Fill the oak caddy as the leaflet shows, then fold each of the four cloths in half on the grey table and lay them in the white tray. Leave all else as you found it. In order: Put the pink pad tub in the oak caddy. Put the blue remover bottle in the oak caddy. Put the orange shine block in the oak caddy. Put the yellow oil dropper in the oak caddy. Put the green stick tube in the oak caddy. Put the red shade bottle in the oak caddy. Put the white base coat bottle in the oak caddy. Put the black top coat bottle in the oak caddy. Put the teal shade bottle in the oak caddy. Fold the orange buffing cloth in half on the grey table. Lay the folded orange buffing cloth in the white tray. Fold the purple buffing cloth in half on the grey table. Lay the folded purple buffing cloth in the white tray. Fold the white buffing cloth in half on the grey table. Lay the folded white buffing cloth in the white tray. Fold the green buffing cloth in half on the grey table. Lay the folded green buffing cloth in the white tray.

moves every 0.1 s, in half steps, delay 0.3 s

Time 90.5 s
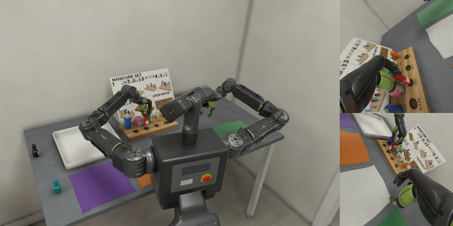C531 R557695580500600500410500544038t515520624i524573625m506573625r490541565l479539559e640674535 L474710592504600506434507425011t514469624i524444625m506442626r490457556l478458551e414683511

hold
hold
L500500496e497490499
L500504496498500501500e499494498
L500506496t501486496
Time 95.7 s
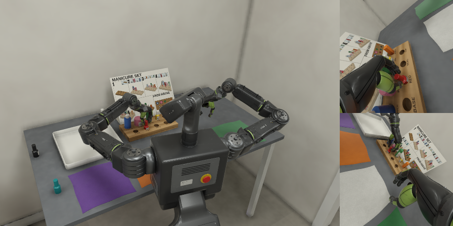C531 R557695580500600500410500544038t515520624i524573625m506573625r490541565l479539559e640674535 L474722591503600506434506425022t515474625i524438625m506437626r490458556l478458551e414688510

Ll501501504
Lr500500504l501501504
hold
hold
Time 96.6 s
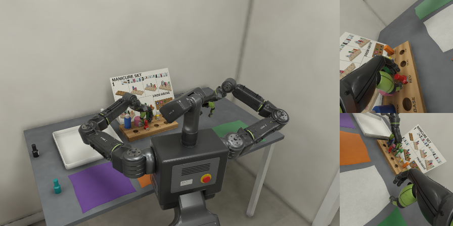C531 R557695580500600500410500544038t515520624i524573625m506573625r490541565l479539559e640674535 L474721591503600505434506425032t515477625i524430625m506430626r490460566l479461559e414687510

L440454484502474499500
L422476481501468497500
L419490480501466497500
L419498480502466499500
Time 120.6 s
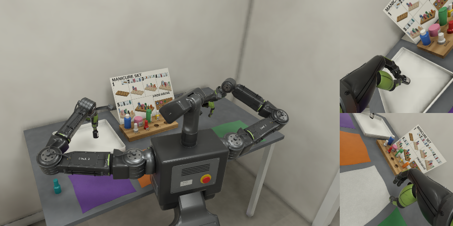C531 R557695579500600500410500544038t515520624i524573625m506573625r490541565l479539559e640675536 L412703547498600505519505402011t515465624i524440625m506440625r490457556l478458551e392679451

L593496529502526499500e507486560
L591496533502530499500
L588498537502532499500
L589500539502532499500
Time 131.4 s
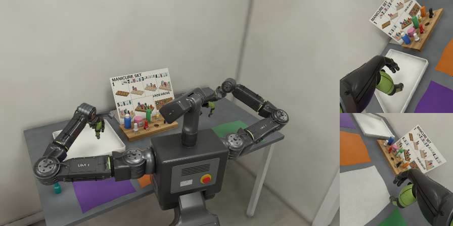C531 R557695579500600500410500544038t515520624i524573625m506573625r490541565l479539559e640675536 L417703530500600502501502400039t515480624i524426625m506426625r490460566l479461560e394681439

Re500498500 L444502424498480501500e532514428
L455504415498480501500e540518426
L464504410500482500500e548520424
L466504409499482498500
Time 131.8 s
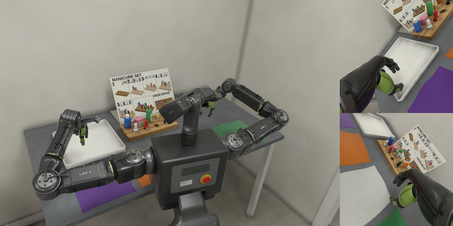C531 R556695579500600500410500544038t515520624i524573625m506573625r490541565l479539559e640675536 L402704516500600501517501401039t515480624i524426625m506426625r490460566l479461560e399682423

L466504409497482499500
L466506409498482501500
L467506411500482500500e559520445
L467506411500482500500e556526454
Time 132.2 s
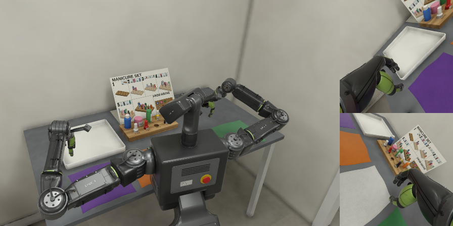C531 R557695579500600500410500544038t515520624i524573625m506573625r490541565l479539559e640675536 L393705496500600501530501405039t515480624i524426625m506426625r490460566l479461560e409687406

L469516419498484501500
L475530433498486501500
L484536456
L492536479
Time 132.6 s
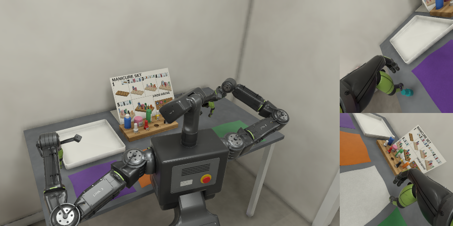C531 R557695579500600500410500544038t515520624i524573625m506573625r490541565l479539559e640674535 L387706478500600501542501409039t515480624i524426625m506426625r490460566l479461560e422691394

L497526495
R499500503 L501512502499498498500
hold
L501498502500500500500
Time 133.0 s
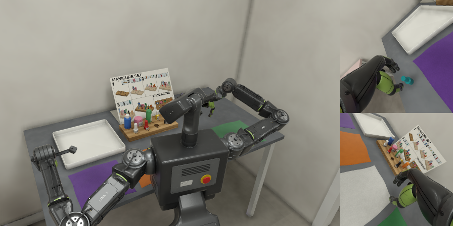C531 R557694579500600500410500544038t515520624i524573625m506573625r490541565l479539559e640675536 L383714468500600501547501412039t515480624i524426625m506426625r490460566l479461560e431695388

hold
hold
hold
hold
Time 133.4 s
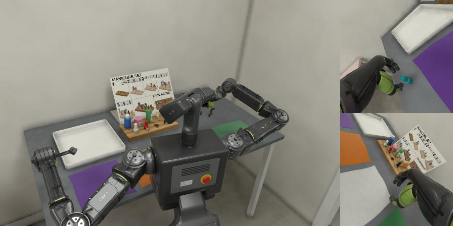C531 R557695579500600500410500544038t515520624i524573625m506573625r490541565l479539559e640674536 L383715467500600501548500412039t515480624i524426625m506426625r490460566l479461560e432695388

L500500507
hold
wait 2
L502510503
L504520502498500501500
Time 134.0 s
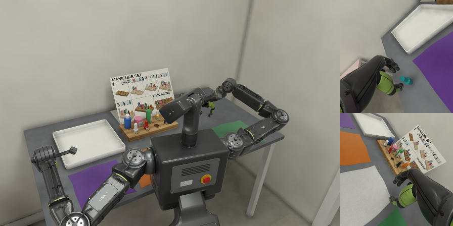C531 R557694579500600500410500544038t515520624i524573625m506573625r490541565l479539559e640674536 L383715468500600501548500412039t515480624i524426625m506426625r490460566l479461560e431695388

L502524503
L501524502
L500524500e508510498
L499522503e506512499
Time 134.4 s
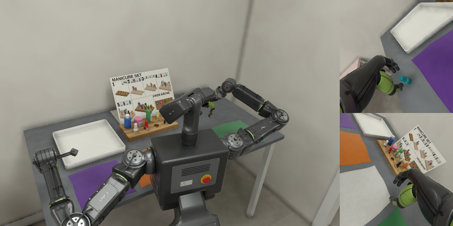C531 R557694579500600500410500544038t515520624i524573625m506573625r490541565l479539559e640674536 L383717468500600500548500412039t515480624i524426625m506426625r490460566l479461560e432695387

L499514503e503508501
hold
hold
hold
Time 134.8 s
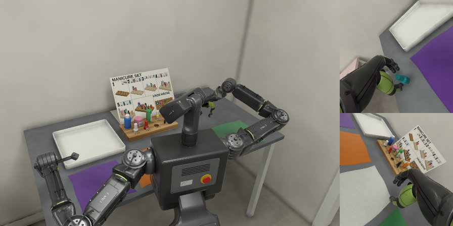C531 R557694579500600500410500544038t515520624i524573625m506573625r490541565l479539559e640674536 L384723468500600500548500412039t515480624i524426625m506426625r490460566l479461560e433697387

Lt500494500i500504500m500505500
hold
Li500504500m500505500
Lt500496500i500504500m500505500
Lt500497500i500504500m500505500
Lt500497500i500504500m500505500
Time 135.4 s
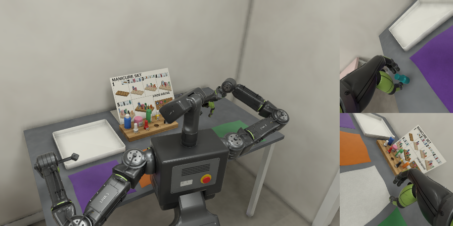C531 R557695579500600500410500544038t515520624i524573625m506573625r490541565l479539559e640674536 L383723468500600500548500412032t515476624i524429625m506430625r490460566l479461560e434697387

Lt500496500i500504500m500505500
Li500504500m500505500
Lt500496500i500504500m500505500
Lt500496500i500504500m500505500
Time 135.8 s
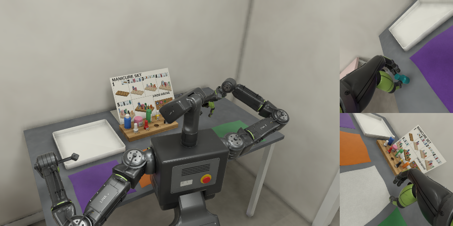C531 R557694579500600500410500544038t515520624i524573625m506573625r490541565l479539559e640674536 L383723468500600500548500412023t515472624i524434625m506436625r490460566l479461560e434697387

Lt500501500i500504500m500500499
Li500505500m500500499
Li500505500
Li500505500
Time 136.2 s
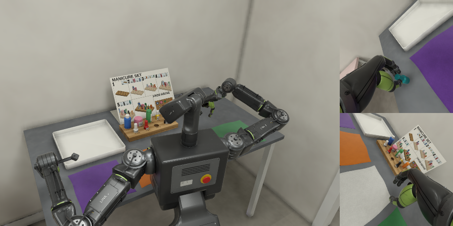C531 R557694579500600500410500544038t515520624i524573625m506573625r490541565l479539559e640674536 L383723468500600500548500412015t515469624i524438625m506440626r490460566l479461560e434697387

Lt500496500i499501500m500501500
Lt501491498i499501499m500503499r500500499l500500499
Lr500500497l500500497
Li499503499l501500497
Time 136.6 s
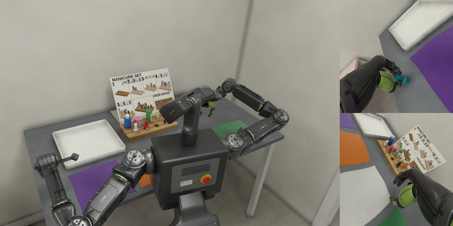C531 R557694579500600500410500544038t515520624i524573625m506573625r490541565l479539559e640674536 L383723468500600500548500412015t515471624i524443626m506440625r490460566l479461560e434697387

Lt501493498i499505498m499504498r500500497
Lt501492498i499506498m499505498r500500497l501499497
hold
Lt501490497r500500497l500500498
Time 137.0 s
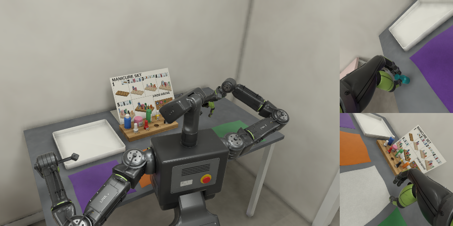C531 R557694579500600500410500544038t515520624i524573625m506573625r490541565l479539559e640674536 L383723468500600500548500412012t515468624i524442626m507440625r490460563l479461557e434697387

Lr500499497l500500498
L499486503
L500464504
L504440511500502500500t500491498r500499498l500499499
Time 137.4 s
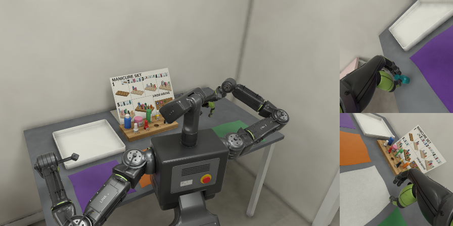C531 R557694579500600500410500544038t515520624i524573625m506573625r490541565l479539559e640674536 L383723468500600500548500412012t515468624i524443625m506441625r490460560l479460554e434697387

L510422525500506500500e463476519
L518430547499512498500e448478530
L530458573499518498500r499499499l500499499e443478537
L538482589500522500500e441482546
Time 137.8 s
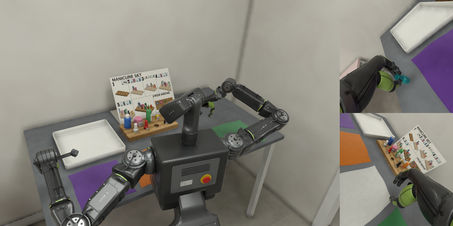C531 R556694579500600500410500544038t515520624i524573625m506573625r490541565l479539559e640674536 L384716469500600500547500412011t515468624i524443625m506441625r490459558l479460553e431695388

L543492595500526500500e441482550
L543494595500526500500e441482555
L542494593500524500500e442480564
L542496593500524500500e443482570
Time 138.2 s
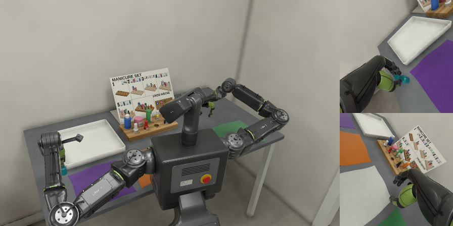C531 R556694579500600500410500544038t515520624i524573625m506573625r490541565l479539559e640674536 L389707480500600500538500408011t515468624i524443625m506441625r490458556l478459551e419690396

L542494593500524500500e446482578
L542494593500526500500
L544494592503526501500
L553496587503526501500
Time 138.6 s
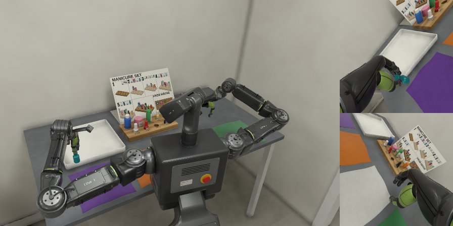C531 R556694579500600500410500544038t515520624i524573625m506573625r490541565l479539559e640674535 L398706500500600499520499402011t515468624i524443625m506441625r490458556l478458551e407686410

L563496577500530500500
L574496568500532500500
L582498561501534502500
L584498558502534499500
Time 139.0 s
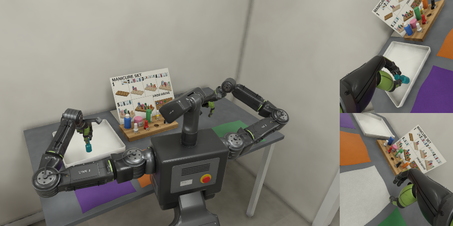C531 R556695579500600500410500544038t515520624i524573625m506573625r490541565l479539559e640674536 L409705522500600499498499400011t514468624i524443625m506441625r490458556l478458551e397682428

L583498556502534499500
L583498556500534500500e497484587
L585498555500534500500e503486593
L585498555502534499500e510488593
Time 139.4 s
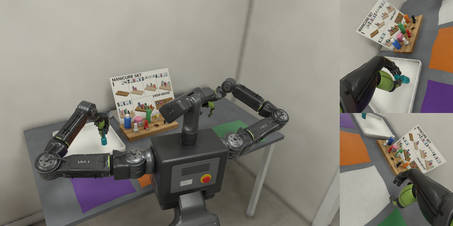C531 R556695579500600500410500544038t515520624i524573625m506573625r490541565l479539559e640674536 L426705536500600499473499404011t514468624i524443625m506441625r490458556l478458551e392680447

L583500556502534499500
L583496556500534500500
L585496555500534500500t501488497i499506498m500506498r500499500
L585500555502534499500t501487496i499507497
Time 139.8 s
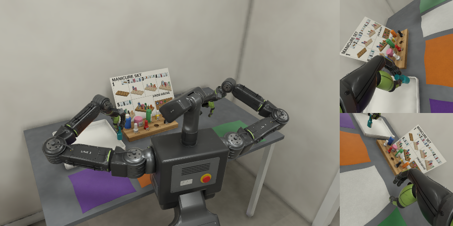C531 R556695579500600500410500544038t515520624i524573625m506573625r490541565l479539559e640674536 L444705548500600499449499414011t514468624i524443625m506441625r490458556l478458551e393677467

L582500554502534499500m500507497
L582498554502534499500t501487496
L581498557502534499500e557496587
Re499502503 L574498564503534501500i498506498e568494586
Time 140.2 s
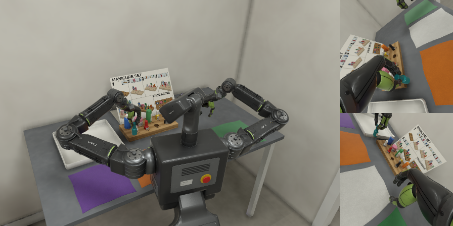C531 R557695580500600500410500544038t515520624i524573625m506573625r490541565l479539559e640675536 L462705561500600499429499430011t515468624i524443625m506441625r490457556l478458551e399676488

L559498574501534502500e575500582
L546502584501532502500e588502581
L537500592503530501500e596496574
L526510584503526501500
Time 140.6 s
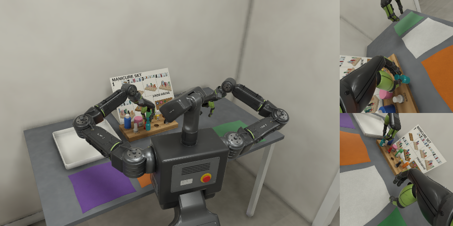C531 R557695580500600500410500544038t515520624i524573625m506573625r490541565l479539559e640674536 L480705574500600500413500450010t514468624i524444625m506441625r490457556l478458551e412676508

L518518571502520499500
L507534549501512502500
L499532526503506501500
L494524510
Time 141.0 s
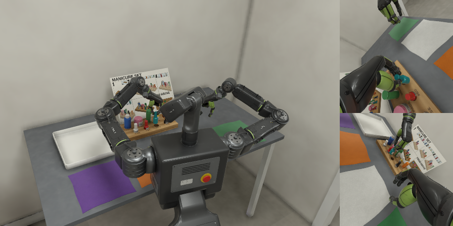C531 R557695580500600500410500544038t515520624i524573625m506573625r490541565l479539559e640674536 L489706593499600500404499471011t514468624i524443625m506441625r490457556l478458551e433675524

L494510501t501489496i499506498m500506497
Lt501491498i499505499m500505498
hold
hold
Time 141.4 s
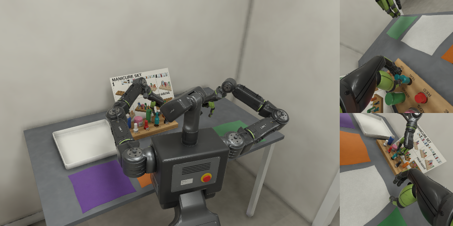C531 R557695580500600500410500544038t515520624i524573625m506573625r490541565l479539559e640674536 L490713601499600500403499478011t514468624i524443625m506441625r490457556l478458551e442678529

Lt501490497
hold
L497496495
L498496492
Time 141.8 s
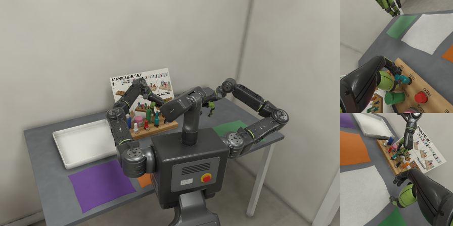C531 R557695580500600500410500544038t515520624i524573625m506573625r490541565l479539559e640674536 L489714601499600501403499477011t514468625i524444626m506441625r490457556l478458551e442678529

hold
hold
hold
L499500498
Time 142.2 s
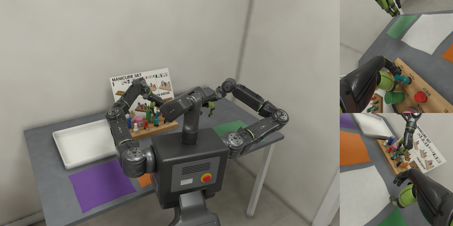C531 R557695580500600500410500544038t515520624i524573625m506573625r490541565l479539559e640675536 L489713600499600501403499477011t514468624i524444626m506441625r490457556l478458551e441678529

L498502497
L498504497
L498504497499498498500
L498504497
L498502497
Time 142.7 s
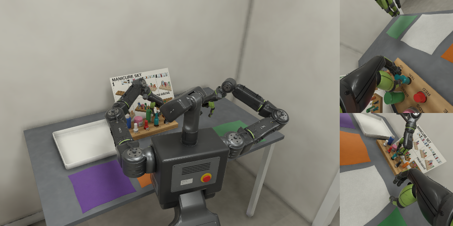C531 R557695580500600500410500544038t515520624i524573625m506573625r490541565l479539559e640675536 L489714600499600501403499477011t514468624i524444626m506441625r490457556l478458551e441679529

hold
hold
L501498497
hold
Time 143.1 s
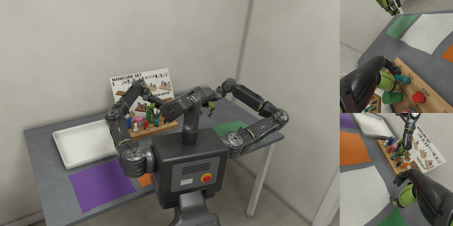C531 R557695580500600500410500544038t515520624i524573625m506573625r490541565l479539559e640675536 L489715600500600500403500476011t514468624i524444626m506441625r490457556l478458551e440680528

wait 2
L499498498
L499500498
L498502497
L498502497
L498502497
L499504498
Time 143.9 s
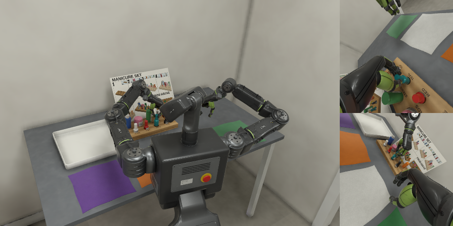C531 R557695580500600500410500544038t515520624i524573625m506573625r490541565l479539559e640675536 L489716600500600500403500476011t514468624i524444626m506441625r490457556l478458551e440680529

L499506498
L499506498
hold
hold
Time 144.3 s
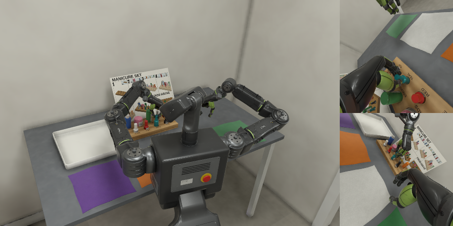C531 R557695580500600500410500544038t515520624i524573625m506573625r490541565l479539559e640675536 L489717600500600500403500476011t514468624i524444626m506441625r490457556l478458551e440681528

hold
L500502496
L500506496
L498510497
L499508498
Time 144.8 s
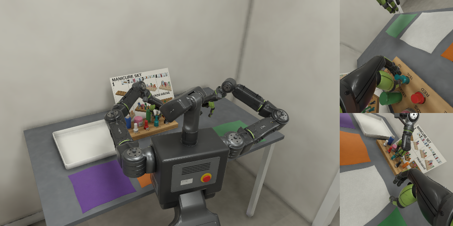C531 R557695580500600500410500544038t515520624i524573625m506573625r490541565l479539559e640675536 L489718600500600500403500476011t514468624i524444626m506441625r490457556l478458551e440681528

L499508498
L499506498
L498504497t502491498
L498502497
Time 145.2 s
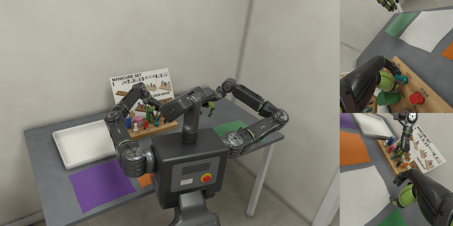C531 R557695580500600500410500544038t515520624i524573625m506573625r490541565l479539559e640675536 L489720600500600500403500476011t514468624i524444626m506441625r490457556l478458551e440683528

hold
hold
hold
Lt501495499i499503499m500503499
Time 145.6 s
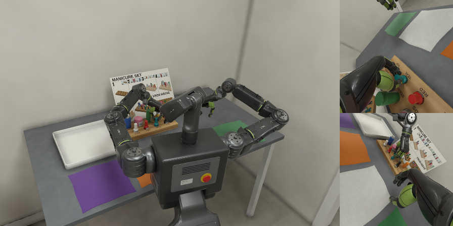C531 R557695580500600500410500544038t515520624i524573625m506573625r490541565l479539559e640675536 L489722600500600500403500476011t515468625i524444626m506441625r490457556l478458551e439684528

Lt499500500i500501500m500501500
Lt500502500i500498500m500498500
Lt500504500i500496500m500496500
Lt500508500i500486500m500490500r500501502l500501501
Lt500506500i500488500r500502504l500501504
Lt500502500i500493500m500495500r500501503l500501503
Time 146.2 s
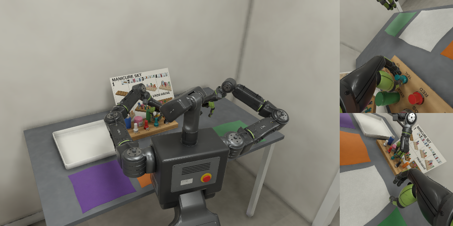C531 R557695580500600500410500544038t515520624i524573625m506573625r490541565l479539559e640675536 L489722600500600500403500476015t515470625i524442626m506439625r490457556l478458551e439684528

Lr500501506l501501505
Ll501501504
Lr500501505l501501504
Lr500500502
